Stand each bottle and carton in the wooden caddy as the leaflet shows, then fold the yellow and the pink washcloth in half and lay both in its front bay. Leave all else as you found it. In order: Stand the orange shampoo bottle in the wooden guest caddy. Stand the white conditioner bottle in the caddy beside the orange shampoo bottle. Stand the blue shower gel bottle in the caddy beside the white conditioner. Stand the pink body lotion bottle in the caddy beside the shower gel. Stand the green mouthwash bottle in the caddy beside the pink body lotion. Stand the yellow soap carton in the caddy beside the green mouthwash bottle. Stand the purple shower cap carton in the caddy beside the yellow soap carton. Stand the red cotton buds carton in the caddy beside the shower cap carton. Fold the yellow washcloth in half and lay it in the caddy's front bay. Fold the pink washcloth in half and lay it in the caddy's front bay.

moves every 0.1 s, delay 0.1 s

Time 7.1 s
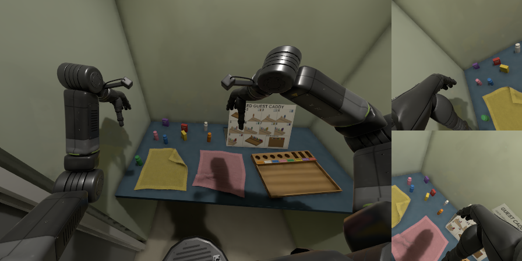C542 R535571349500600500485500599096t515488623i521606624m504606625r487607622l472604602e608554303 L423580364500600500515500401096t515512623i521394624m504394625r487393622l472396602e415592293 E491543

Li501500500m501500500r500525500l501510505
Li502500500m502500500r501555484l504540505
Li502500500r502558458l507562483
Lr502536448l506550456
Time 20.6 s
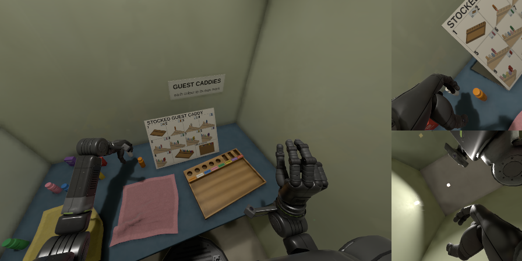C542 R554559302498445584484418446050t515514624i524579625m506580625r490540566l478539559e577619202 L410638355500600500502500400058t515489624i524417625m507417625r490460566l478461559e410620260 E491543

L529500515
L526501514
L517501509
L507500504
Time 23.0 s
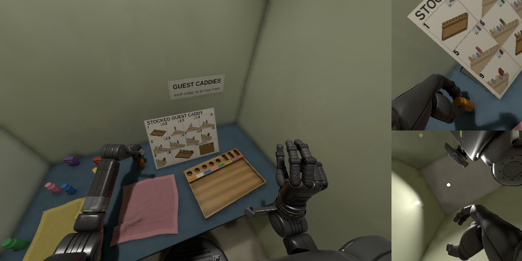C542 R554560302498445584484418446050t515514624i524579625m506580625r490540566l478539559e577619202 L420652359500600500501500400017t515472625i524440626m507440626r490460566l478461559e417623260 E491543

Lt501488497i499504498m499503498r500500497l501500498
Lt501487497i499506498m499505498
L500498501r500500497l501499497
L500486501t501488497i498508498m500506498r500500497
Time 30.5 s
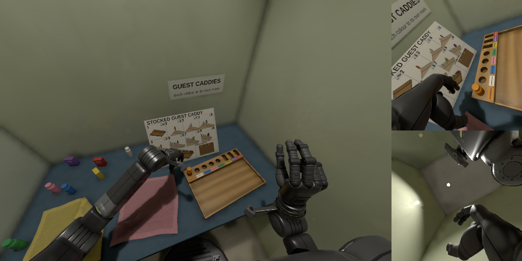C542 R554560302498445584484418446050t515514624i524579625m506580625r490540566l478539559e577619202 L473639339502600500466501406058t515490624i524417625m506417626r490460565l478460558e411618264 E491543

L438499500500493501500l500501501
L439500507499493501500
L440500516499493501500
L442500523499492500500
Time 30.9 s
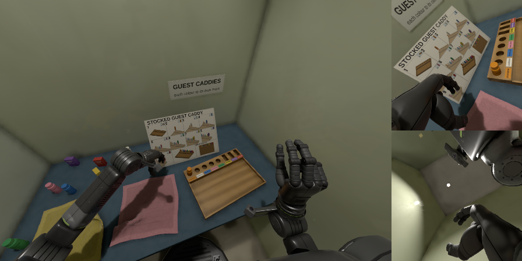C542 R554560302498445584484418446050t515514624i524579625m506580625r490540566l478539559e577619203 L449638338502600501475501403058t515490624i524417625m506417626r490460566l478461559e398615255 E491543

L445499530500492500500
L447499534500493500500
L450499538500493501500
L453500540500493501500
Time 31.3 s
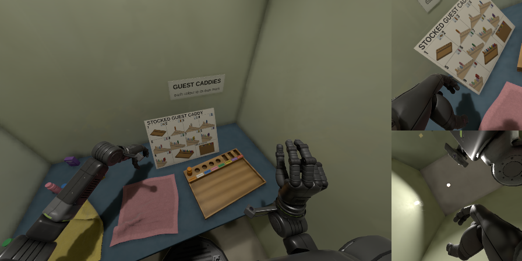C542 R554560302498445584484418446050t515514624i524579625m506580625r490540566l478539559e577619202 L426638350502600500485500401058t515490624i524417625m506417626r490460566l478461559e391609258 E491543

L455500543500493501500
L455500543501493501500
L454499543501493501500
L456499541501493501500
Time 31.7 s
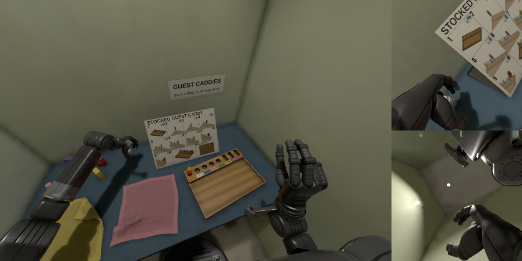C542 R554560302498445584484418446050t515514624i524579625m506580625r490540566l478539559e577619202 L408639366501600500494500400058t515490624i524417625m506417626r490460566l478461559e393603268 E491543

L463499536500494501500
L471499528500496501500
L484499517
L494499507501499501500
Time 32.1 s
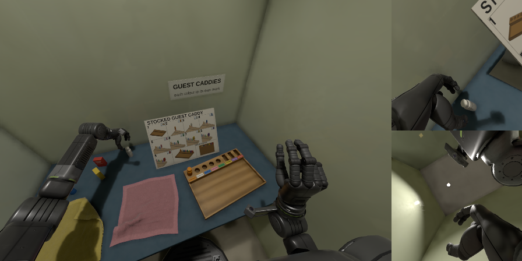C542 R554560302498445584484418446050t515514624i524579625m506580625r490540566l478539559e578619202 L396638377501600499501499400058t515490624i524417625m506417626r490460566l478461559e396598276 E491543

hold
hold
hold
hold
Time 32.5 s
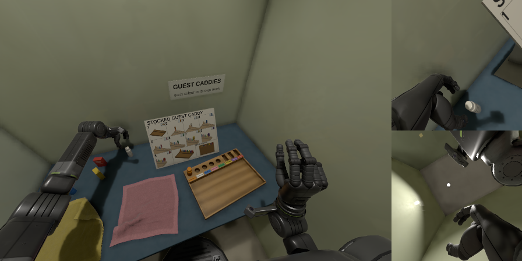C542 R554560302498445584484418446050t515514624i524579625m506580625r490540566l478539559e577619202 L394638379500600500502500400058t515490624i524417625m506417626r490460566l478461559e396597278 E491543

hold
L501499500
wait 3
L501509500t500494500i500505500m500505499
L502519500
L502526500i500505500m500505500
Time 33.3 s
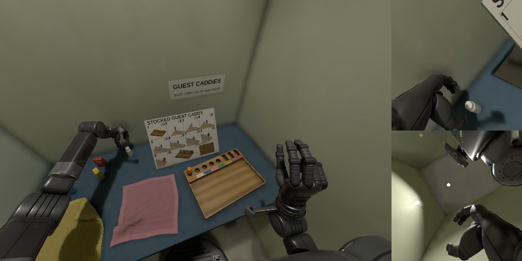C542 R554560302498445584484418446050t515514624i524579625m506580625r490540566l478539559e577619202 L394640379500600500502500400053t515487624i524419625m506419625r490460566l478461559e397598277 E491543

L502526501t500496500i500505500m500504500
L501524500t500496500i500505500m500504500
L501520500i500505500m500505500
L500512500500500500500t500497500i500504500m500504500
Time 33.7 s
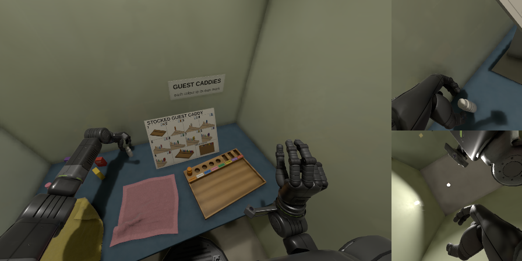C542 R554560302498445584484418446050t515514624i524579625m506580625r490540566l478539559e577619202 L395649379500600500502500400043t515483624i524425625m506424625r490460566l478461559e399600277 E491543

Lt500496500i500504500m500504500
Li500504500m500504500
Lt500496500i500504500m500504500
Lt500497500i500504500m500504500
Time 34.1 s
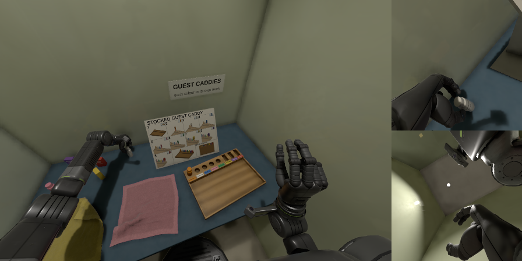C542 R554560302498445584484418446050t515514624i524579625m506580625r490540566l478539559e577619202 L395652379500600500501500400034t515478624i524430625m506430625r490460566l478461559e400601278 E491543

Lt500496500i500504500m500504500
Lt500496500i500504500m500504500
Lt500496500i500504500m500504500
Lt500496500i500504500m500504500
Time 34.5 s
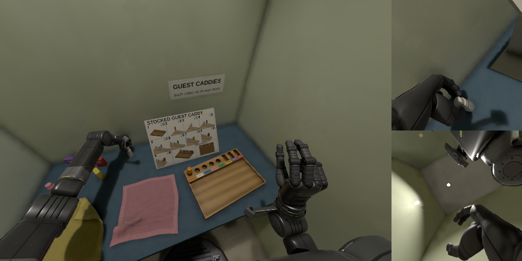C542 R554560302498445584484418446050t515514624i524579625m506580625r490540566l478539559e577619202 L395652379500600500502500400024t515474624i524435625m506435625r490460566l478461559e400601278 E491543

Lt500496500i500505500m500504500
Lt500499500i500505500m500504500
Lt500501500i500499500m500505500
Lt500496499i499502499m500501499
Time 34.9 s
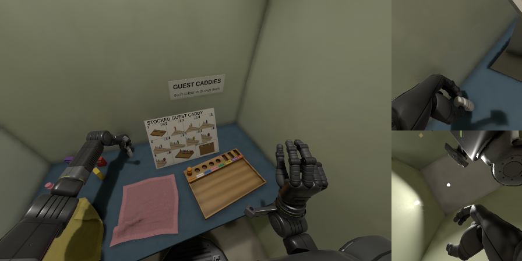C542 R554560302498445584484418446050t515514624i524579625m506580625r490540566l478539559e577619202 L395652379500600500502500400018t515473625i524440626m506440625r490460566l478461559e400601278 E491543

Lt501490498i499503499m500501499r500500498l501500499
Lt501489498i499504499r500500497l501500497
Lt501491498m500502499
Li499506498m500504498r500500497l501500497
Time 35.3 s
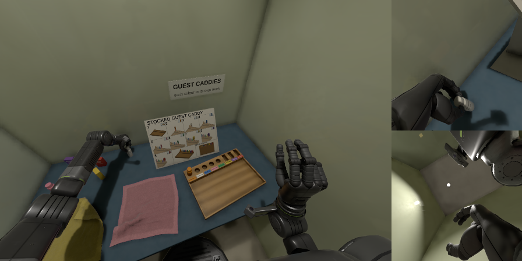C542 R554560302498445584484418446050t515514624i524579625m506580625r490540566l478539559e577619202 L395652379500600500502500400017t515470624i524439626m506439625r490460564l479461558e400601278 E491543

Lr500500497
Ll500499498
Lm500503499r500500497l500500498
L500497500t501491498l500500498
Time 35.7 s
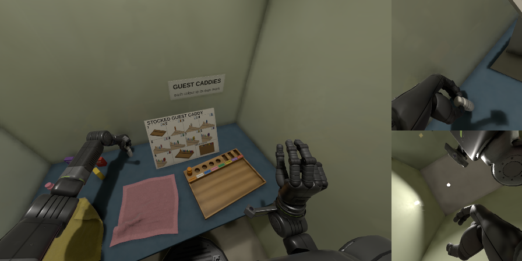C542 R554560302498445584484418446050t515514624i524579625m506580625r490540566l478539559e577619202 L395652379500600500502500400016t515471624i524439625m506440625r490460561l479460554e400601278 E491543

L500484500r500499497l500499498
L503470499500501500500
L515463490500502500500t501490498m500504499r500499498l500499499
L528467478500504500500r500499499l500499499
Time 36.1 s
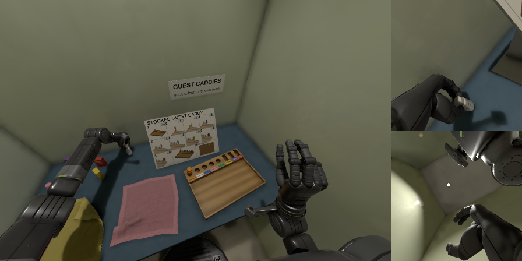C542 R554560302498445584484418446050t515514624i524579625m506580625r490540566l478539559e578619202 L396644378500600500501500400016t515470624i524439625m506440625r490459557l478459552e397600276 E491543

L541477467499505500500t501490497i499506498e486511474
L546487463499506500500t501489497i499507498m500504498r499499499
L550493461499507499500m500505498r499499499
L551494462500507499500r500499499
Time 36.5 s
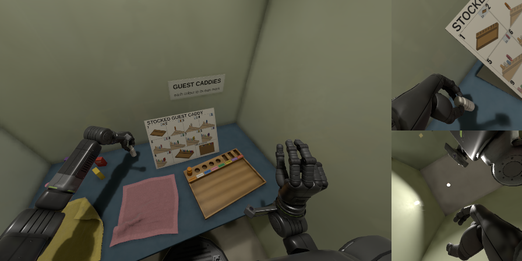C542 R554560302498445584484418446050t515514624i524579625m506580625r490540566l478539559e577619202 L410637367500600500494500400016t515470624i524439625m506440625r490458556l478458551e394603269 E491543

L552493464500507499500
L554493466499507500500
L557492471499507500500
L559492475499507500500
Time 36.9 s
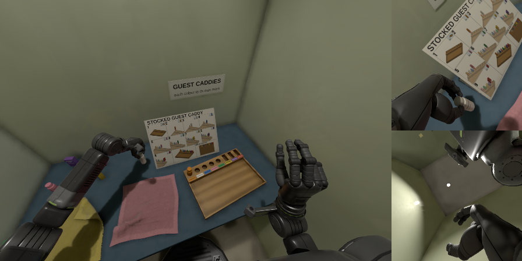C542 R554559302498445584484418446050t515514624i524579625m506580625r490540566l478539559e577619202 L432634352500600500484500401016t515470624i524439625m506440625r490457556l478458551e394609262 E491543

L560491481499507499500
L561490485499507499500
L562489491500507500500
L562489495500507500500
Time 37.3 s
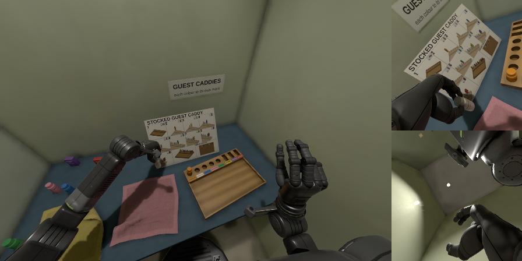C542 R554560302498445584484418446050t515514624i524579625m506580625r490540566l478539559e577619202 L452631346500600500477500403016t515470624i524439625m506440625r490457556l478458551e400612264 E491543

L562489500500507500500
L561489504499507500500
L561489505499506500500
L560491506500506499500
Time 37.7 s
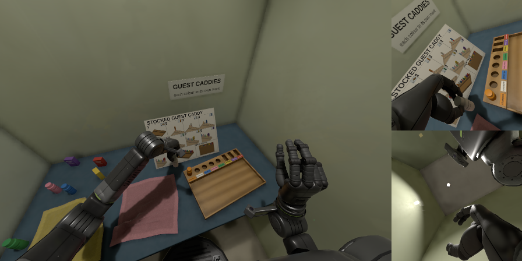C542 R554560302498445584484418446050t515514624i524579625m506580625r490540566l478539559e577619202 L478627346500600499467499406016t515470624i524439625m506440625r490457556l478458551e417613277 E491543

L557499505500506499500
L551509505500506499500
L536523503500504500500
L522532502
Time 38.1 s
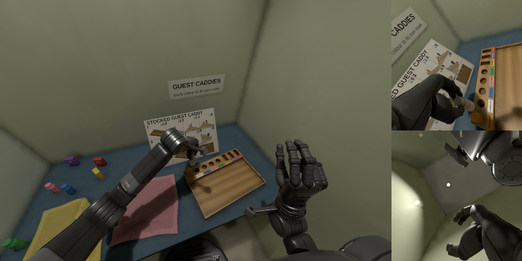C542 R554560302498445584484417446050t515514624i524579625m506580625r490540566l478539559e577619202 L496628347500600499461499408016t515470624i524439625m506440625r490457556l478458551e428612281 E491543

L509536501
L503532500
L500519500t502489497
L499508500
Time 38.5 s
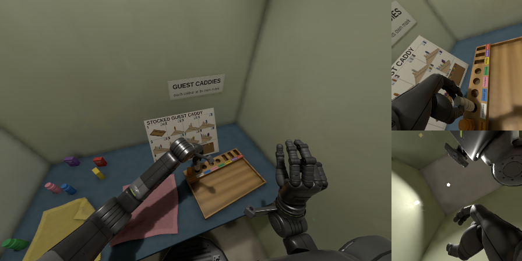C542 R554560302498445584484418446050t515514624i524579625m506580625r490540566l478539559e577619202 L501641348500600499460499408016t515470624i524439625m506440625r490457556l478458551e432615279 E491543

hold
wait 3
L498499501
L497499501
hold
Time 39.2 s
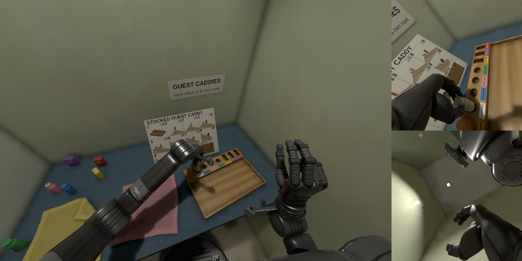C542 R554560302498445584484418446050t515514624i524579625m506580625r490540566l478539559e577619202 L500641348500600499460500408016t515470624i524439625m506440625r490457556l478458551e432616278 E491543

hold
hold
L499500500
L499502500501501500500
L500504499
